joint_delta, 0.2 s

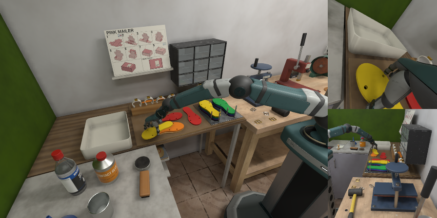R joints 38 71 49 23 9, 688 -458 940, 7 7 -100, 71 -71 0, 56, tips 15 -1 125, 15 95 126, 6 44 68. Torso joints 731. Base. Camera 766 295 1581, -18 -82 -54, -96 26 -6

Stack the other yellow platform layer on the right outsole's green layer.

R500499500501500485t500508502i500492502m500500497 B500500500
